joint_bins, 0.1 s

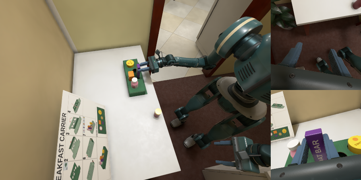R joints -23 9 30 121 -154 24 -6, 416 -461 145, 94 -30 -17, -31 -95 -1, 33. L joints 73 61 -78 139 -112 74 38, 364 144 198, 31 -28 -91, -65 -76 1, 62. Torso joints 438. Base. Camera 703 5 791, -25 -44 -86, -88 47 1

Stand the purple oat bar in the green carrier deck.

128 126 128 128 129 128 125 56 128 128 128 128 128 128 128 143 128 128 128 128
